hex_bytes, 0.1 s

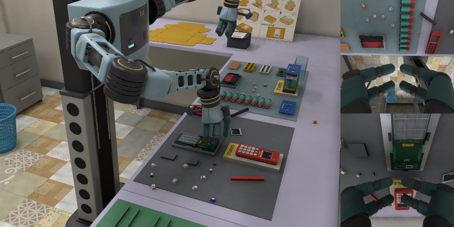R 162 641 995, 25 96 -10, 39 0 92, 13, tips 19 -15 109, 19 15 109, -19 15 109, -19 -14 109. L 224 443 1466, -11 99 4, -39 0 -92, 7, tips 19 12 109, 19 -12 109, -19 -12 109, -19 12 109. Base. Camera 1492, 0 48 88, 100 0 0

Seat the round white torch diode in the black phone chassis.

7AC6EE8188038527E8E168008008008008008008008008008008008007FF8067FE800800800EF4800800800800800800800800800800800800800800800
